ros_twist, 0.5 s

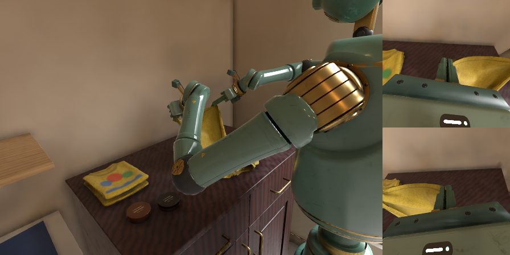R 595 -119 227, 82 21 -54, 24 -97 -1, 3. L 597 132 227, 82 -21 -54, -25 -97 0, 3. Base. Camera -73 672 487, 69 -64 -35, -70 -72 -6

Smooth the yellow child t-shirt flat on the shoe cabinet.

right_twist: {linear: {x: -0.071, y: -0.003, z: 0.148}, angular: {x: 0.05, y: -0.21, z: 0.21}}
right_gripper: {position: 0.005}
left_twist: {linear: {x: -0.070, y: 0.004, z: 0.147}, angular: {x: -0.07, y: -0.22, z: -0.22}}
left_gripper: {position: 0.005}
cmd_vel: {linear: {x: 0.000, y: 0.000}, angular: {z: 0.000}}
